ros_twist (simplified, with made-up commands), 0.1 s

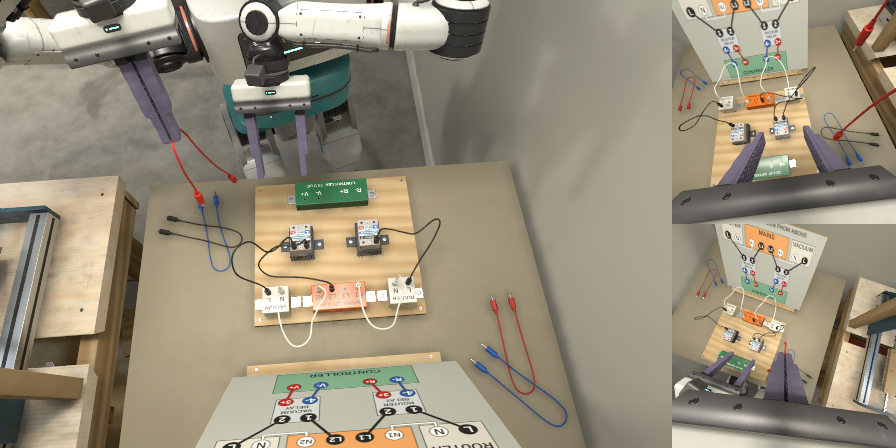R 357 -244 441, 34 -2 -94, -9 -100 -1, 2. L 346 -103 235, 52 -16 -84, -29 -96 0, 70. Base. Camera 780 -145 930, -38 13 -91, 36 93 -2

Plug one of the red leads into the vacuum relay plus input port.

right_twist: {linear: {x: 0.000, y: 0.000, z: 0.000}, angular: {x: 0.00, y: 0.00, z: 0.00}}
right_gripper: {position: 0.000}
left_twist: {linear: {x: 0.000, y: 0.000, z: 0.000}, angular: {x: 0.00, y: 0.00, z: 0.00}}
left_gripper: {position: 0.070}
cmd_vel: {linear: {x: 0.000, y: 0.000}, angular: {z: 0.00}}
